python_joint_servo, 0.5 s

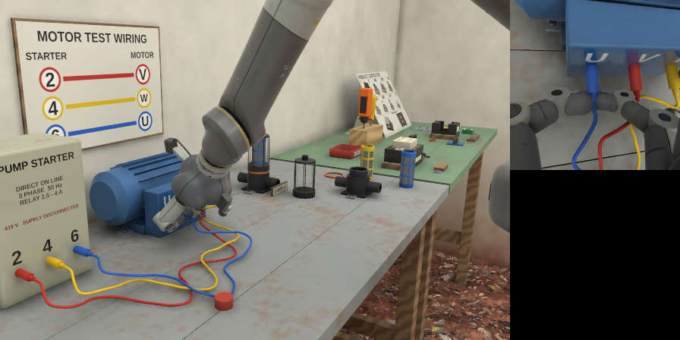R joints -55 53 -36 106 35 -3 90, 707 192 37, 63 -13 -76, 1 -98 18, 0, tips 0 -13 153, 30 101 174, 0 4 159, -30 101 173. Torso joints 771. Base. Camera 22 794 372, 61 -75 -25, -77 -64 1
arm.servo_j([-0.955, 0.931, -0.633, 1.855, 0.614, -0.048, 1.571])
arm.gripper.move(0.000)
arm.move_thumb(0.000, -0.013, 0.153)
arm.move_index(0.030, 0.101, 0.174)
arm.move_middle(0.000, 0.004, 0.159)
arm.move_ring(-0.030, 0.101, 0.173)
torso.move(0.771)
base.move(0.000, 0.000, 0.000)

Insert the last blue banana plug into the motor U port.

arm.servo_j([-0.930, 0.950, -0.648, 1.797, 0.607, -0.009, 1.556])
arm.move_thumb(0.000, 0.006, 0.143)
arm.move_index(0.030, 0.098, 0.176)
arm.move_middle(0.000, -0.028, 0.130)
arm.move_ring(-0.030, 0.095, 0.176)
